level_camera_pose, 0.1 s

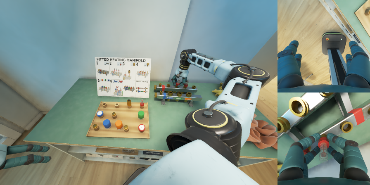R 301 445 561, 0 100 0, -79 0 61, 14, tips 19 -15 131, 19 15 131, -19 15 131, -19 -15 131. L -347 344 33, 0 100 0, 75 0 66, 112, tips 19 66 131, 19 -66 131, -19 -66 131, -19 66 131. Base. Head -41 44. Camera 552, 0 69 72, 100 0 0
R575611390500600500421500561014t500500500i500500500m500500500r500500500 L413586258500600500575500566112t500500500i500500500m500500500r500500500 B500500500 E500500

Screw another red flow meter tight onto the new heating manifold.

R575611390500600500400500506014t500501500
